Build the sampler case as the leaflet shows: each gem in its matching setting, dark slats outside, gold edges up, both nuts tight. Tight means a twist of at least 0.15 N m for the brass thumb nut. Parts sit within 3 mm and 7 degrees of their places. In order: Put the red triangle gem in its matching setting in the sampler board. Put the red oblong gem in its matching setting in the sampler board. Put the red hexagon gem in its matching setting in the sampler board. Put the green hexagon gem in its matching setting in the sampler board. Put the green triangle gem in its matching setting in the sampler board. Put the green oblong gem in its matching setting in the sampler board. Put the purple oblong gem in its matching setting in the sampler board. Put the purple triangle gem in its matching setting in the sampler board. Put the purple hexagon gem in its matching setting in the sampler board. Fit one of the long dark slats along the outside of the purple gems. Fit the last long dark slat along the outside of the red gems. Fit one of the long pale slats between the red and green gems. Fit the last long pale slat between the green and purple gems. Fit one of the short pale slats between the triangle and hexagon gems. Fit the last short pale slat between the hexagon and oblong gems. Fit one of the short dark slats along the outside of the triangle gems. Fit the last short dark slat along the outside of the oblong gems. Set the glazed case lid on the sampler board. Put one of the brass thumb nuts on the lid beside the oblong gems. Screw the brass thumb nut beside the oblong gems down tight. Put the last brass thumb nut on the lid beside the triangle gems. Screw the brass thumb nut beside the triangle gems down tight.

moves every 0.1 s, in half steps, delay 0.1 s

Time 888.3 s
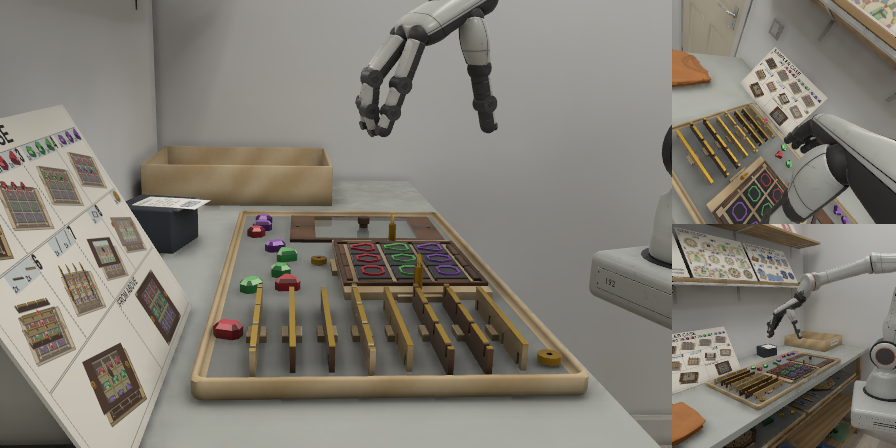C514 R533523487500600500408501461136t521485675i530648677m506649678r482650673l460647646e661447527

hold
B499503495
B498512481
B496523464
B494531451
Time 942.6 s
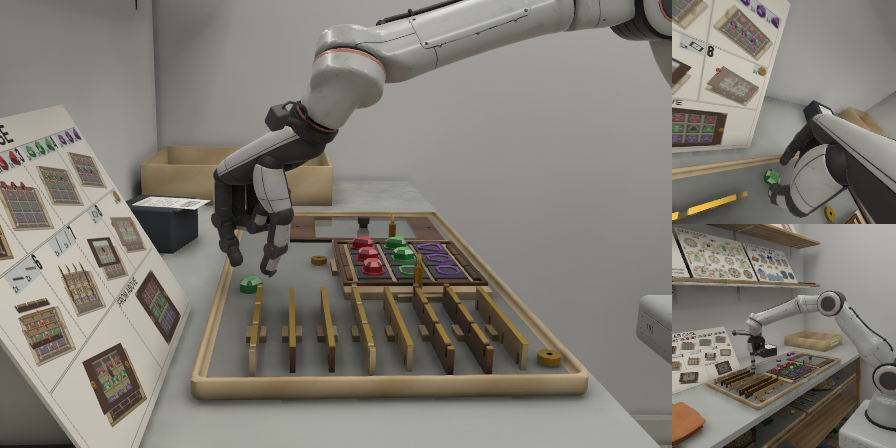C514 R472570480498600501419498558020t521537677i522596678m509562605r486557594l470555585e601482488

R501522501
R501512501
R501506501
hold
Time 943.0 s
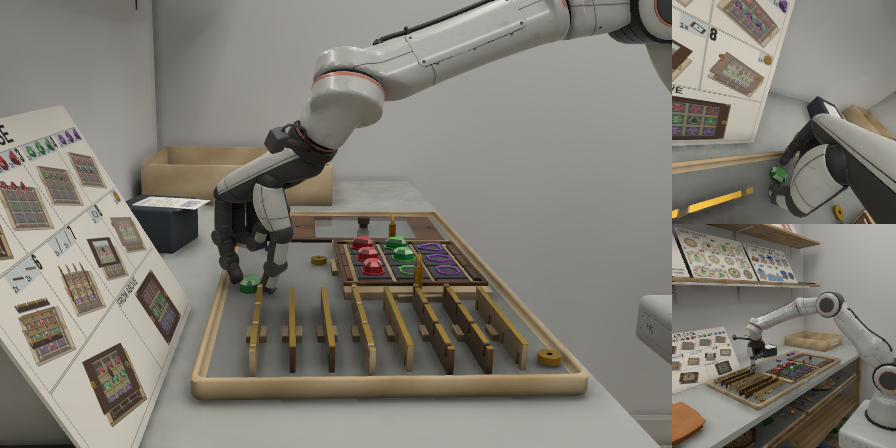C514 R472575480499600501419498558020t521537677i522596678m509562605r486557594l470555585e600483488

hold
Rt500504500i499496500
hold
Rt500505500i500496500
Rt500506500i500496500
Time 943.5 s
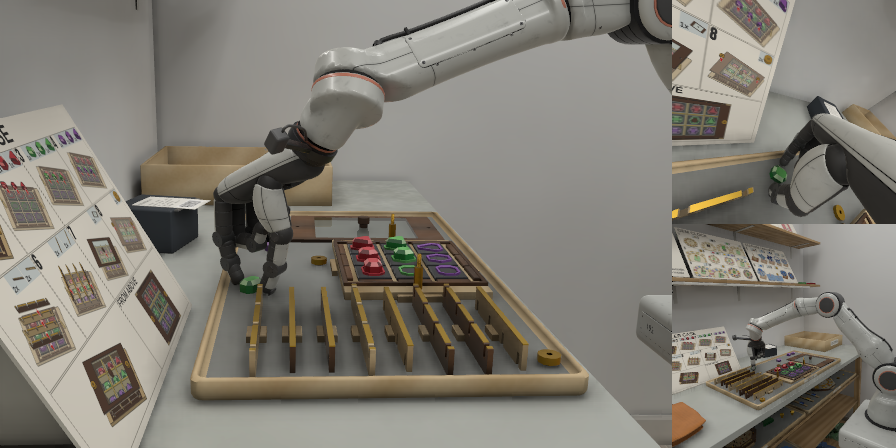C514 R472575480499600501419499558018t521538677i521593678m509562605r486557594l470555585e600483488

Ri500496500
Rt500506499i500496500
Rt500507499i500495500
Rt500507499i500495500
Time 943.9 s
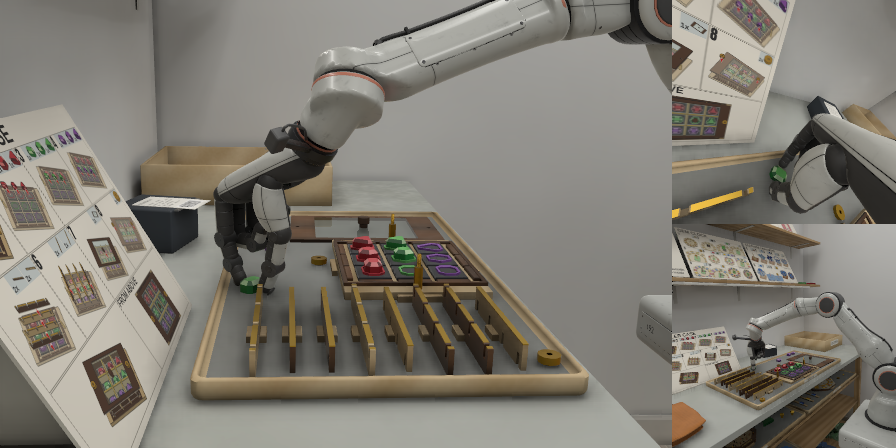C514 R472575479499600501419499558013t521541677i522589678m509562605r486557594l470555585e600483488

Ri500495500
Rt500503499i500497499
Rt501505498i501495498m500500496r500501496l500501497
Ri501496498r500500496l501500496
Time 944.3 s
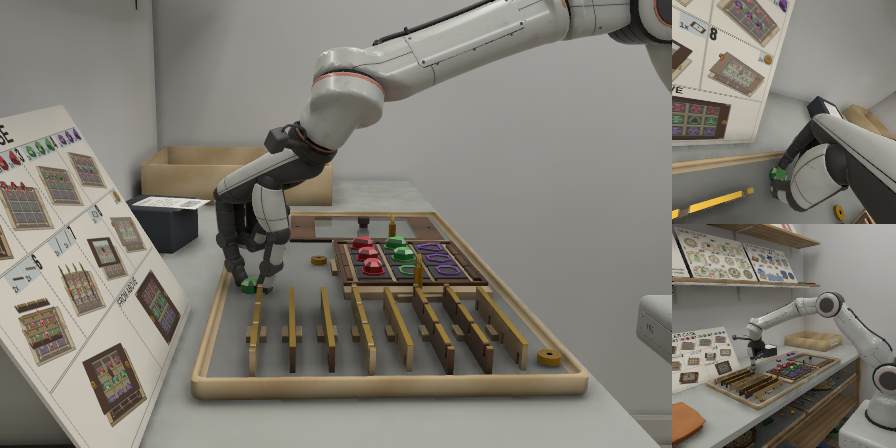C514 R472575480499600501419499558009t521544677i522586678m509562605r486557593l470555584e600483488

R503498503t501507499i501495499m500500495r500500496l501500496
R501496501m500500495r500500496l501501496
R501486501
R501474501m500500496r500501496l500501497
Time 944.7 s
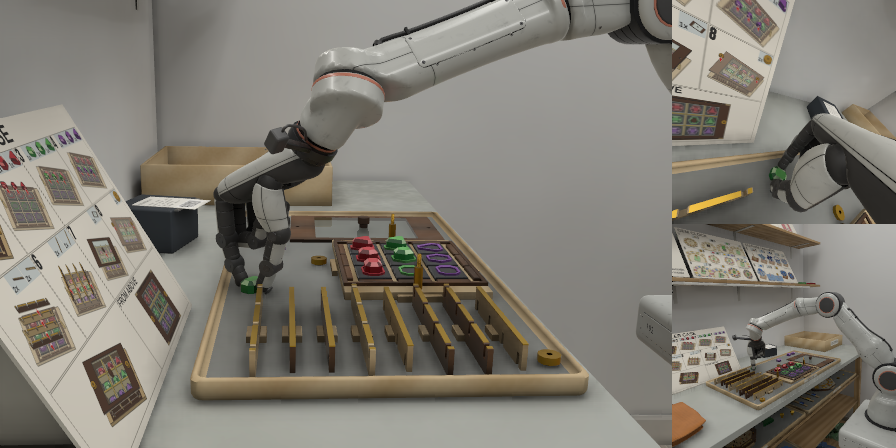C514 R472575480499600501419498558008t521544677i522586678m509563599r486557588l470557579e600483488

R508458503500498500500m500500496r500501497l500501498
R523442506500492500500
R548444511500482500500
R578464518500472500500
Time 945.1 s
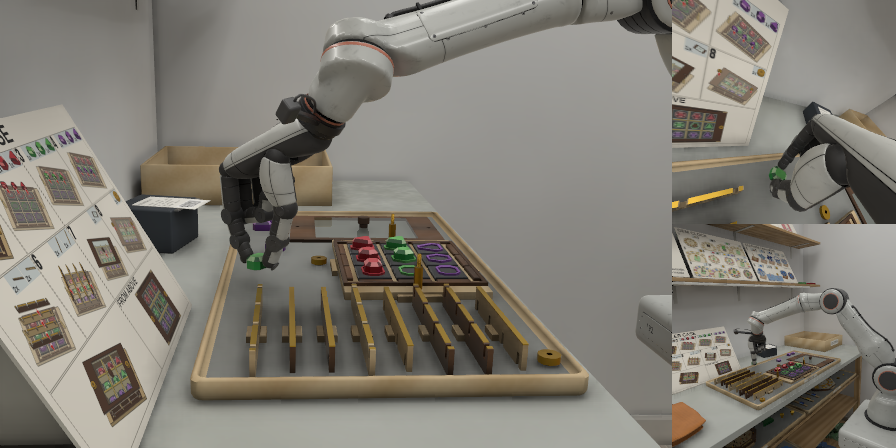C514 R475565480498600501416498554008t521545677i522586678m509563595r486558585l470558576e604479489

R600484524500464500500
R609494527500460500500
R615498527499458499500
R619500528497458497500
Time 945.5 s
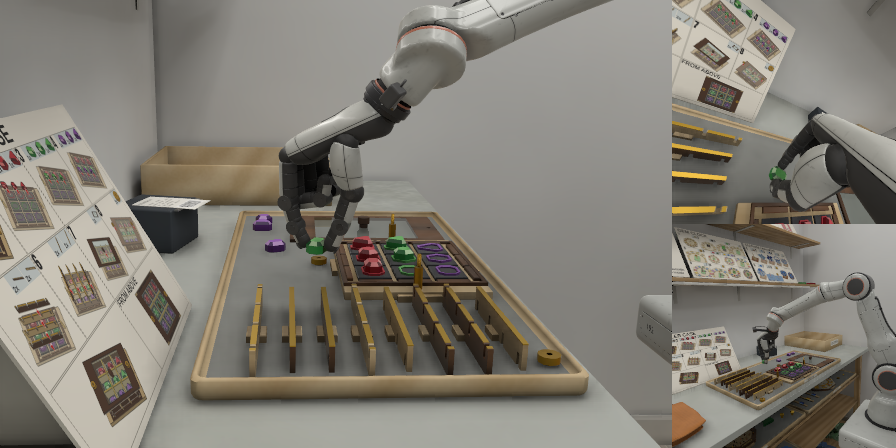C514 R497562485497600501404497529008t521545677i522586678m509563594r486558584l470558576e625466496

R612500527499460499500
R598500524500464497500
R582504520499470496500
R559518514499478496500
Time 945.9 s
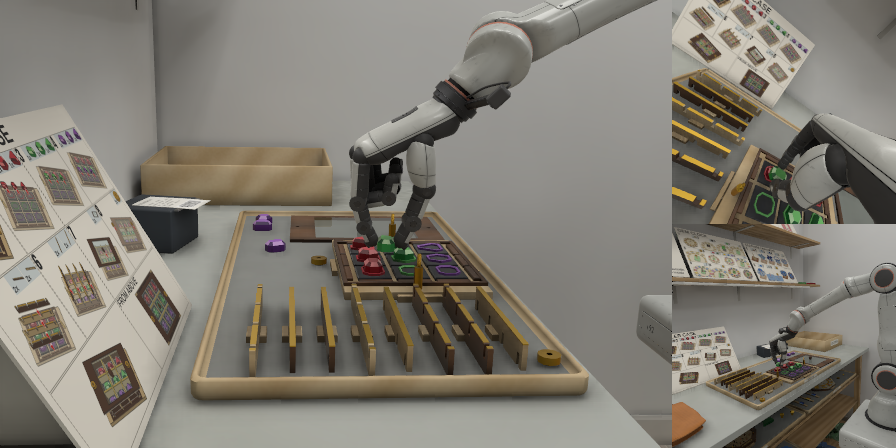C514 R520562490497600501400497500008t521545677i522586678m509563594r486558584l470558576e649461502

R535528510499488496500
R516528504499494496500
R504520501499498499500
hold
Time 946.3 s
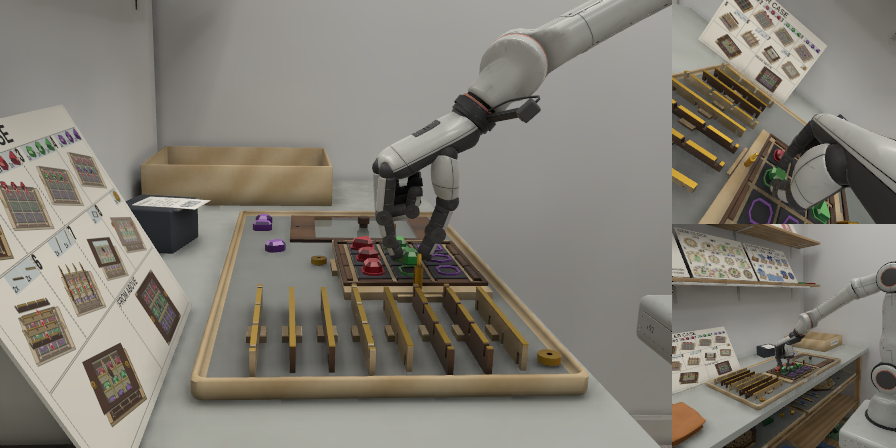C514 R527568492498600500400498491008t521545677i522586678m509563594r486558584l470558576e655460502

hold
hold
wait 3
R500500500
hold
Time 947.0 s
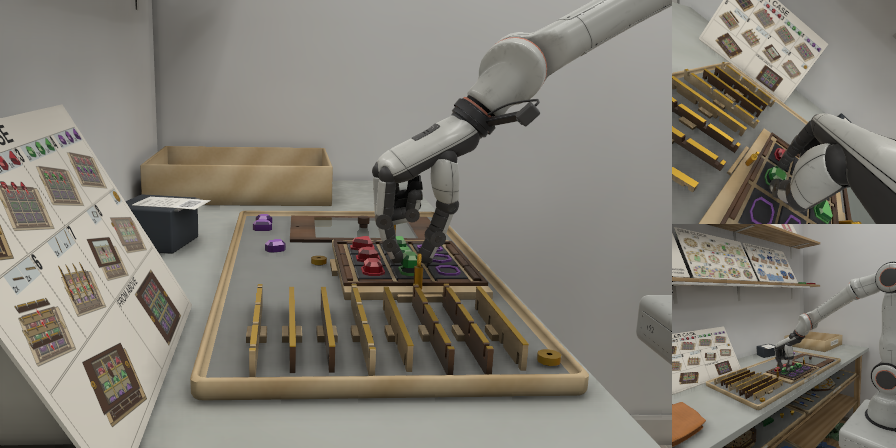C514 R527568492498600500400498491008t521545677i522586678m509563594r486558584l470558576e654460502

R500500500
hold
hold
R503502503500502500500
R503506503500504497500
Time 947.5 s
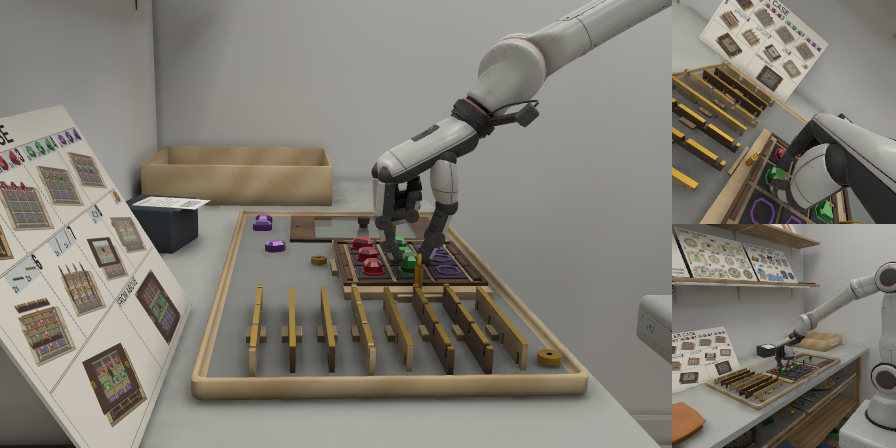C514 R526569491498600500400498491008t521545677i522586678m509563594r486558584l470558576e654460502

hold
R501502501
R501504501
R501508501
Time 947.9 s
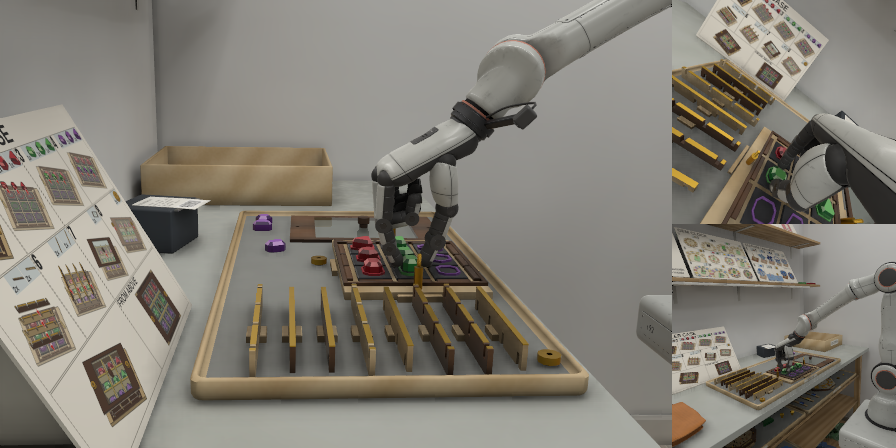C514 R527570492500600500400499493008t521545677i522586678m509563594r486558584l470558576e653460502

R501508501
hold
R501502501
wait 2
Rt500505499i500496499r500501499
Rt500502500i500499500
Rt500499500i500501500r500499500
Rt500499500i500501500r500499500
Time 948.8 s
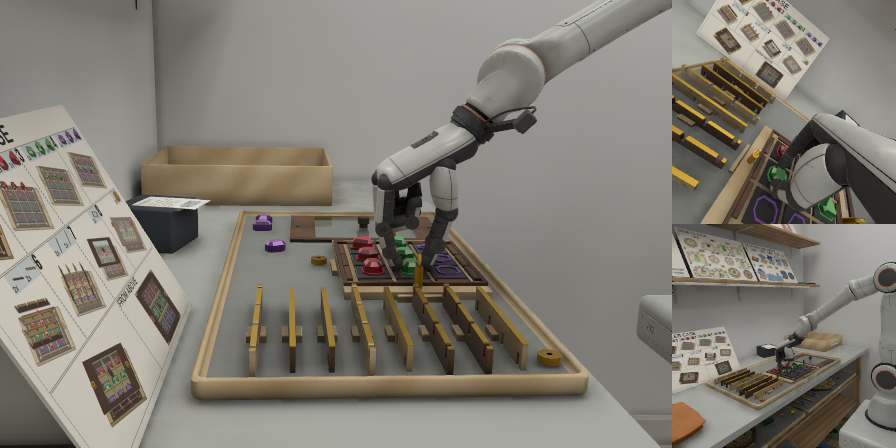C514 R527571492499600500400499493009t521544677i522586679m509563594r486559584l470558576e652460502

Rt500498500i500502500
Rt500498500i500503500
Rt500494500i499507500m500500502r500500502l500500501
Rt500493499i499508499m500500503r500500504l500499502
Rt500496499r500499506l500499502
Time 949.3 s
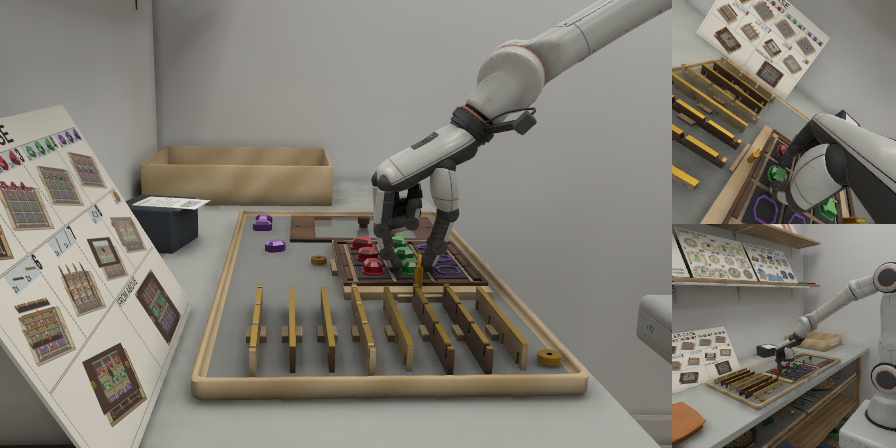C514 R527571492500600500400500493014t521541677i522590679m509563595r486558585l469558577e652460502

Rt500497500m499500503r500499506l500499502
R503496500m499500503r500500503l500500502
R503486500t500497501i499502501m500500503r499500503l500500502
R500476500i499500501m500500503l501500502
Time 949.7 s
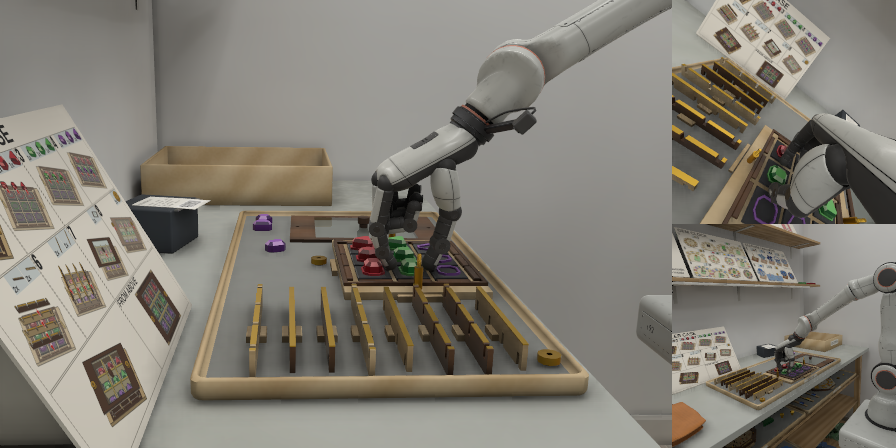C514 R527571492500600500400499493019t521538676i522595678m509563599r486557591l469557580e652460502

R497466503500502500500t501500500m500500503l501500502
R493464507500506500500t500501500m500500503l500500502
R473476521500518500500m500500503l500500502
R451492538500530500500m500500503
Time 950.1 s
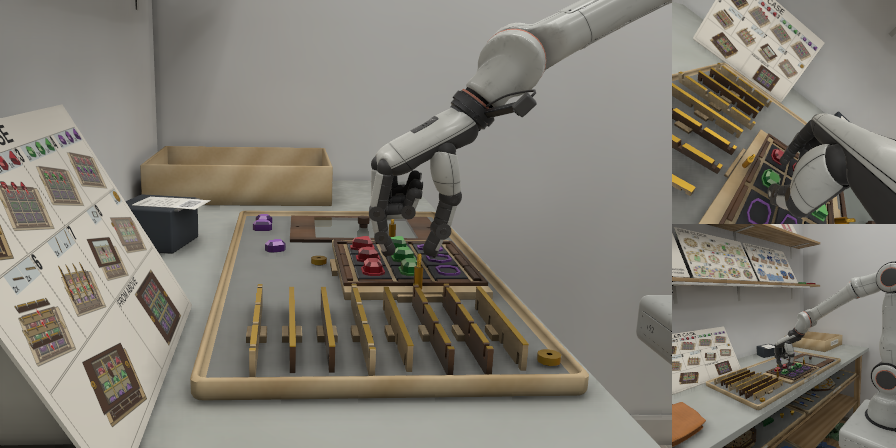C514 R526565492499600500400499495021t522537677i521596679m509562602r486557593l469557582e655460502

R432500551500540500500l501499501
R421500560501548501500l501499501
R414498567501552501500
R407498571503556503500
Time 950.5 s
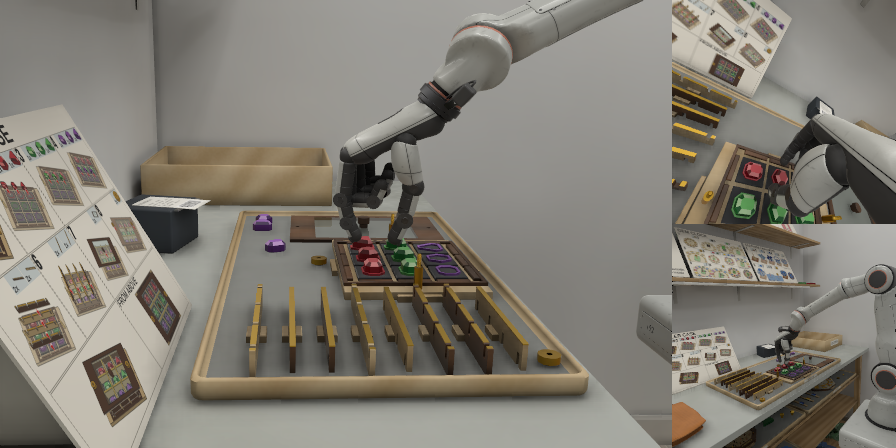C514 R512564503500600499403500524021t521537677i521596679m509562605r486557593l470556584e642462502

R403498575504560501500l500500501
R404500574504560501500
R407506571506558503500
R415514565506552503500
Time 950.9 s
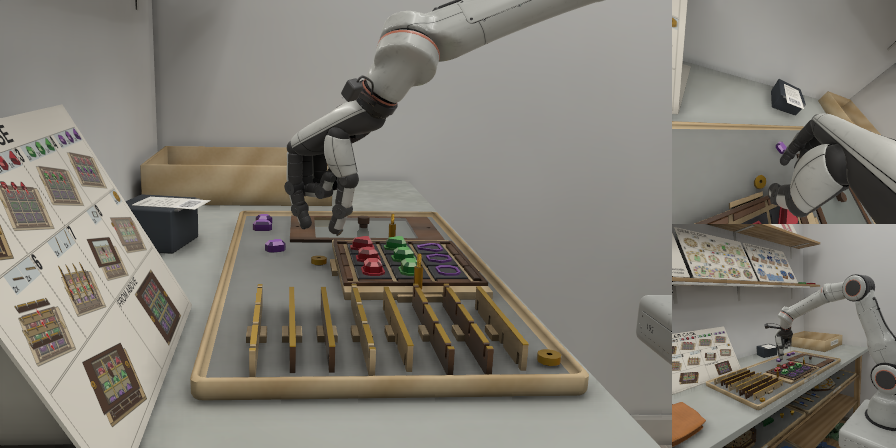C514 R491564519500600499423501564021t521537677i521596679m509562605r486557594l470556585e619469502

R432518551504540501500
R458518531503526503500
R482510516503514503500
R494504506
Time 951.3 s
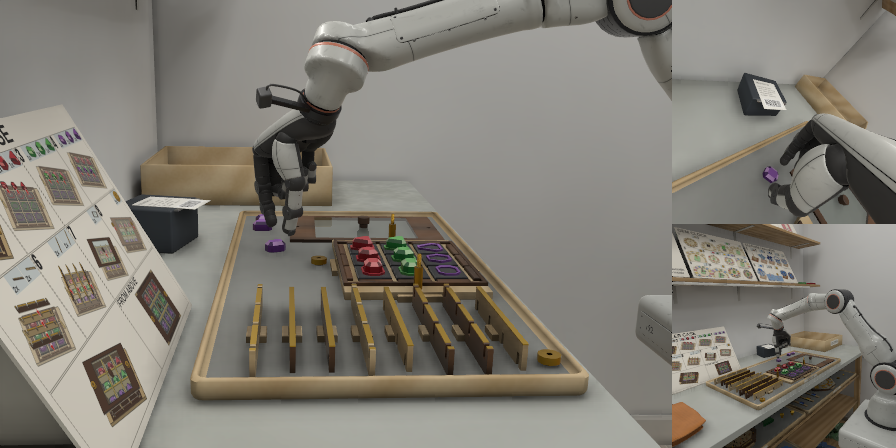C514 R476567530500600500446500584021t521537677i521596679m509562605r486557594l469556585e601481503

hold
hold
R501512499
R501524499501500501500
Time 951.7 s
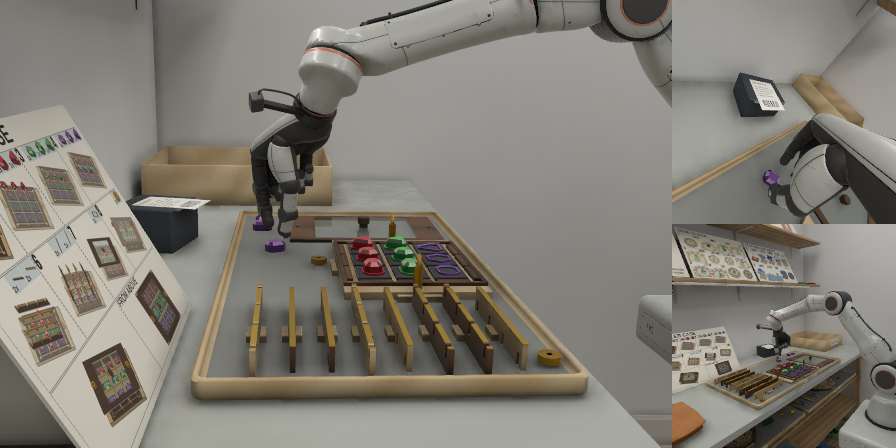C514 R476568530499600501448499585021t521537677i521596679m509562605r486557594l469556585e599482503

R501530499
R501526499
R501518501
R501510501
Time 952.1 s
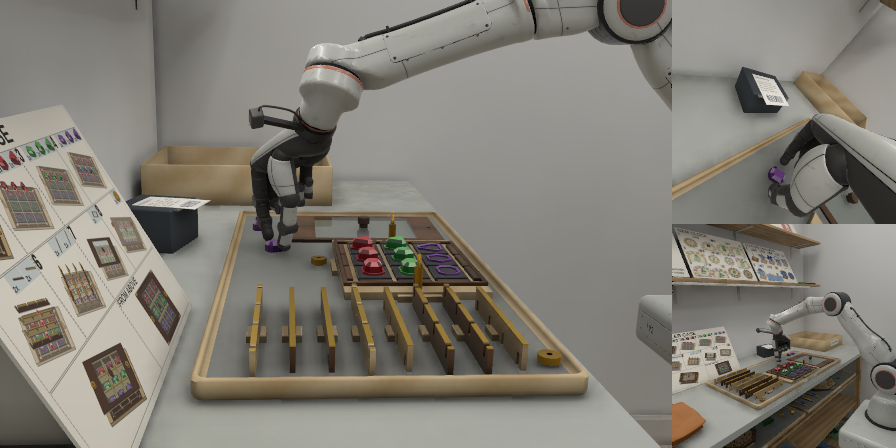C514 R475574530499600502448498585021t521537677i521596679m509562605r486557594l469556585e598483503

hold
hold
Rt500506500i501493500
hold
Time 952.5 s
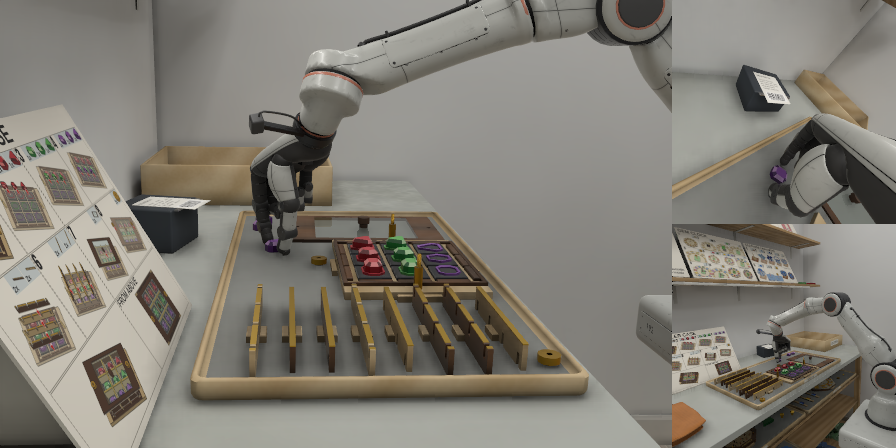C514 R475575530499600502448498585020t521537677i521596679m509562605r486557594l469556585e598483503

Ri500492500
Rt500507499i500493499
Rt500507499i500493499
Ri501493500
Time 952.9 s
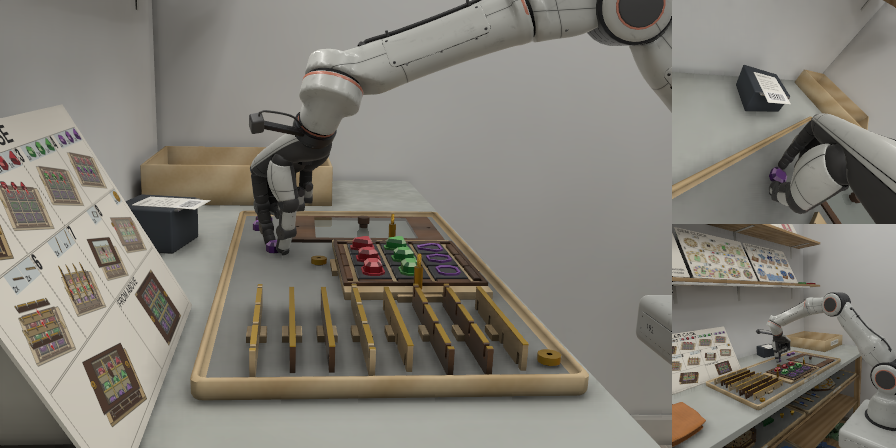C514 R475575530499600501448498585011t521542677i522586678m509562605r486557594l469556585e598483503

Rt500503499i500498499l501500500
Rt501506498i501496498m500500497r500501497l501500497
R501500501m500499495r500500496
R501496501t501508499i501495499m500500495r500500496l501500496
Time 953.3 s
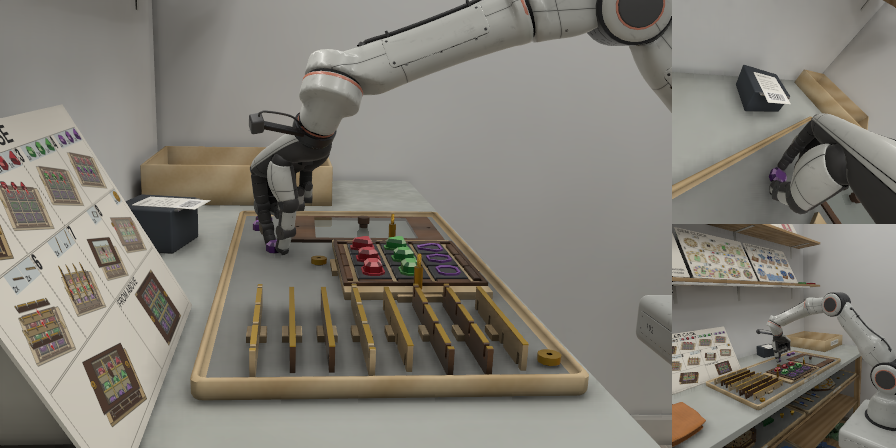C514 R475575530499600502448498585010t521542677i522584678m509562604r486557592l470556583e598483503

R501488501m500500495r500500496l501501496
R503474500
R510456496500496500500m500500496r500501496l500501497
R523442489500490500500
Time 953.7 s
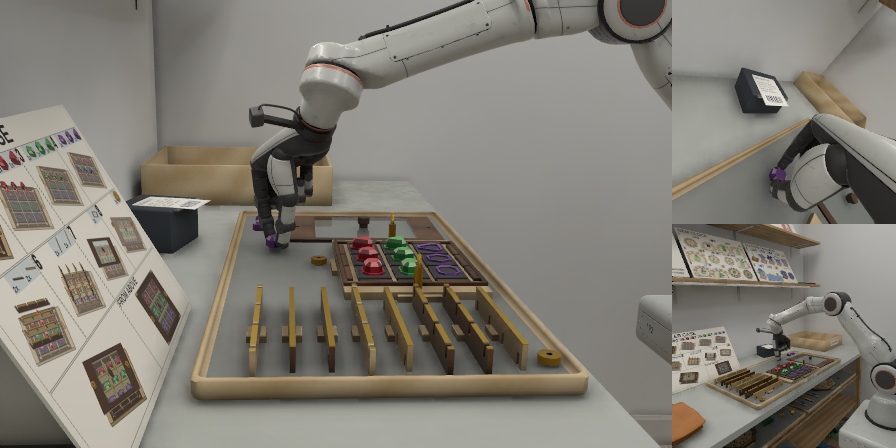C514 R476572530499600502447498585008t521544677i523585678m509562598r486557587l470557579e598483503

R547446476500478500500m500500497r500501498l500501498
R573464460500466500500r500502498
R596482446500456500500
R606494439500448500500
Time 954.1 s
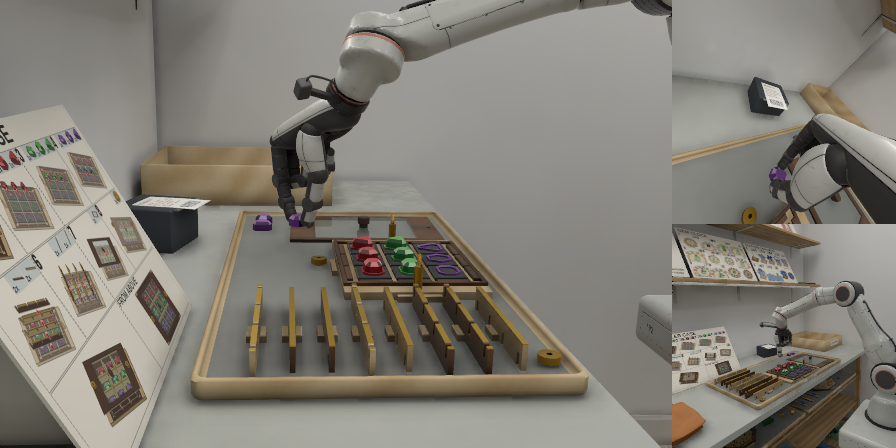C514 R488562523498600502431497572009t521544677i523585678m509563595r486559584l469558576e612473502

R613500438499446499500
R616500438497446497500
R613498438497446497500
R607498440497448497500
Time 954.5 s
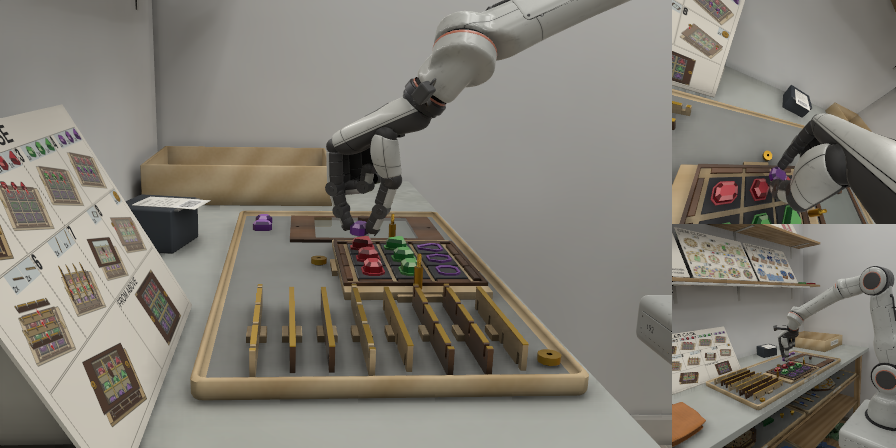C514 R512562509497600502408497539008t521544677i523585678m509563595r486559584l469558576e640462502

R603500442497450497500
R599502443496452499500
R585506452496458499500
R559518466496470496500
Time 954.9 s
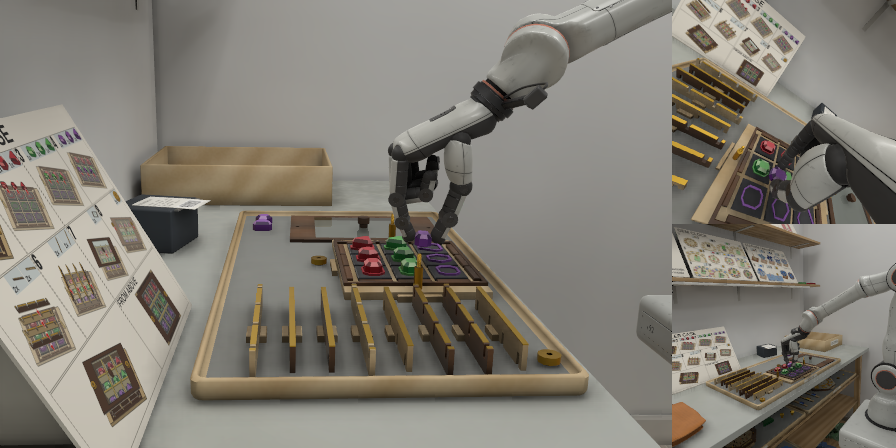C514 R534562497496600501400496503008t521544677i523585678m509563595r486559584l469558576e663460503

R534528480496482496500
R514528491
R503518497
R500510500
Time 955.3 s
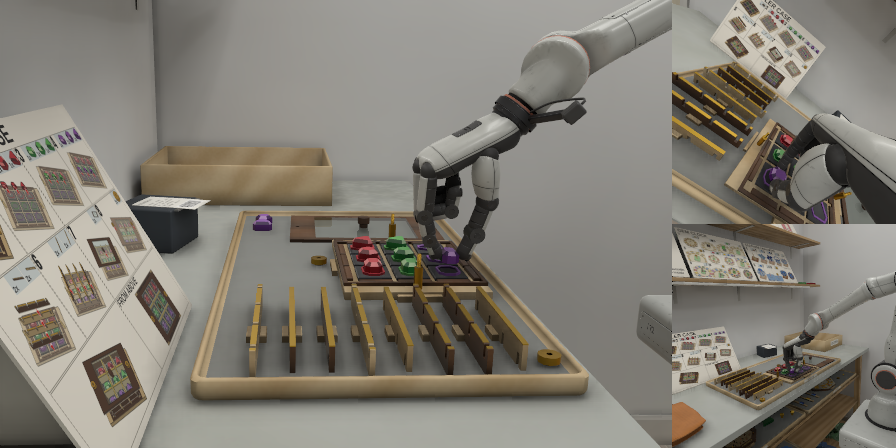C514 R540567493497600500400497491008t521544677i523585678m509563595r486559584l469558576e669461503

hold
hold
R497502500500504494500
R497508500500506492500
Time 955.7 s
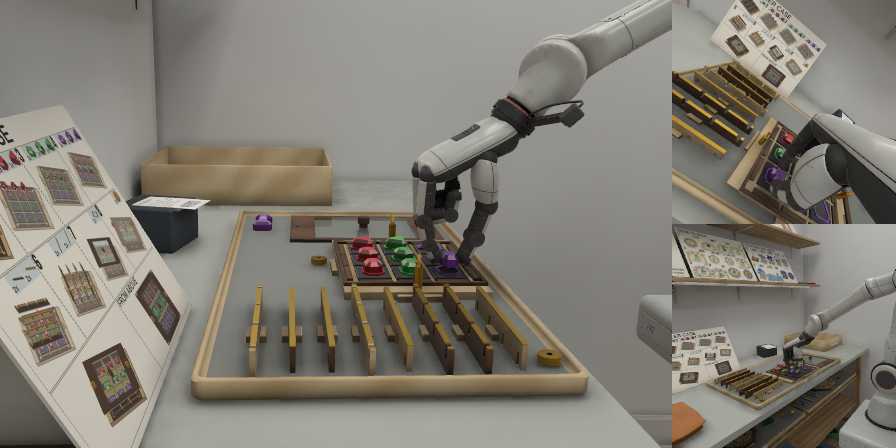C514 R540568493498600499400498492008t521544677i523585678m509563595r486559584l469558576e668461503

R497508500500504494500
hold
R501504501
R501508501
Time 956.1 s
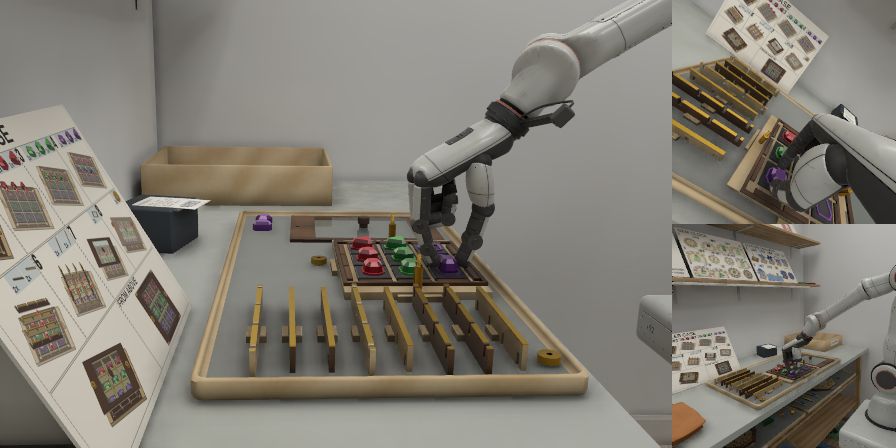C514 R540570493502600499400501494008t521544677i523585678m509563595r486559584l469558576e665461503

R501506501
R500502500
R500502500
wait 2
Rt500503499i500497499
Rt500501500i500500501
Rt500499500i500501500
Rt500498500i500502500
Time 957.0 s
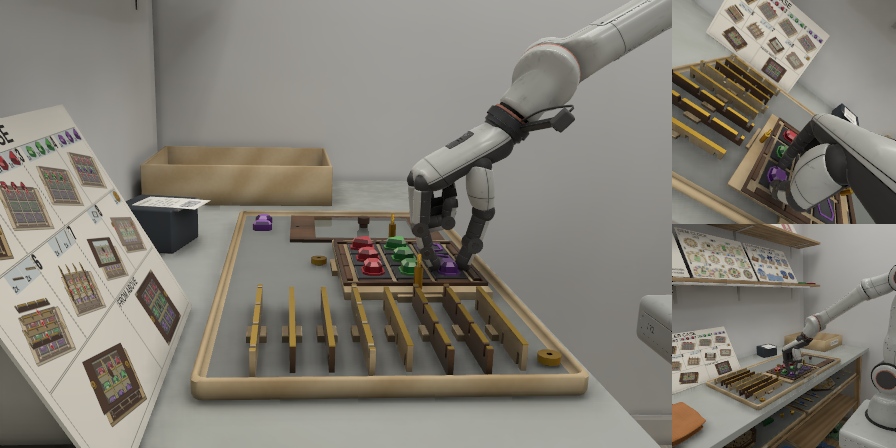C514 R540571493501600500400501494010t521543677i522586679m509562595r486559584l469558576e665461503

Rt500498500i500502499
Rt500497500i499503500
Rt500493500i499510500m500500503r500499503l500499502
Rt500496500i499508500r500501505l500498505
